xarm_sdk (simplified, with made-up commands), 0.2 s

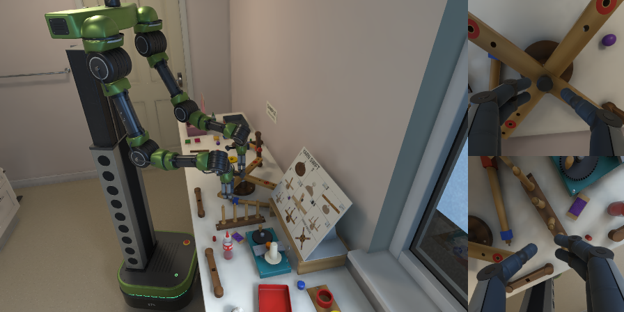R 526 -245 178, 11 4 -99, -14 -99 -6, 24, tips 0 -21 145, 12 20 146, -12 20 146. L 554 39 144, 1 -2 -100, -8 100 -2, 42, tips 0 30 145, 12 -29 147, -12 -29 147. Base. Camera 665 -1276 996, -10 85 -51, 99 10 -2
right.set_servo_cartesian([526.0, -245.3, 178.0, -176.7, -5.8, -8.5])
right.set_gripper_position(162)
right.move_thumb(0.0, -21.2, 145.3)
right.move_index(11.5, 19.9, 146.2)
right.move_middle(-11.5, 19.9, 146.3)
left.set_servo_cartesian([553.8, 39.1, 144.4, -178.9, 0.5, -175.6])
left.set_gripper_position(283)
left.move_thumb(0.0, 29.8, 145.4)
left.move_index(11.5, -29.1, 146.8)
left.move_middle(-11.5, -29.5, 146.7)
base.move(0.0, 0.0, 0.0)

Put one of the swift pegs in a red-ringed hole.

right.set_servo_cartesian([547.1, -254.8, 166.6, -176.7, -0.2, -11.5])
right.set_gripper_position(170)
right.move_thumb(0.0, -22.0, 145.5)
right.move_index(11.5, 20.5, 146.3)
right.move_middle(-11.5, 20.6, 146.4)
left.set_servo_cartesian([554.4, 55.4, 154.5, -176.1, 2.6, -178.0])
left.move_thumb(0.0, 29.4, 145.4)
left.move_index(11.5, -29.0, 146.8)
left.move_middle(-11.5, -29.3, 146.7)
base.move(0.1, 0.1, 0.0)
